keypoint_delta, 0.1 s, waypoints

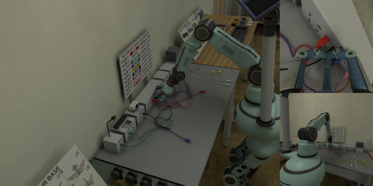R 23 1133 1625, -56 82 14, 3 -14 99, 0, tips 0 -8 134, 6 3 130, -7 7 134. Base. Camera 1977, -5 55 83, 100 9 0

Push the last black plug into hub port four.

R500500500501500504501501495t500499496i502501500m501497495 B500500500
